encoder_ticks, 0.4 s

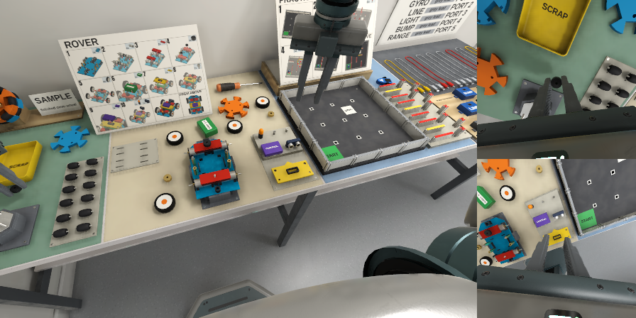R joints 118 57 -107 118 -74 89 89, 509 -306 244, 0 0 -100, -50 -87 0, 32. L joints 104 63 -122 95 -86 70 60, 585 487 50, 0 0 -100, 51 -86 0, 22. Torso joints 655. Base. Camera 126 -19 586, 57 -17 -80, -27 -96 0
3393,2691,832,3394,1211,3060,3061,32,3229,2768,666,3124,1075,2848,2729,22,655,0,0,2048

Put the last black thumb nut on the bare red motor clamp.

3392,2692,831,3394,1209,3059,3061,32,3257,2714,679,3277,1056,2864,3011,1,656,0,0,2048
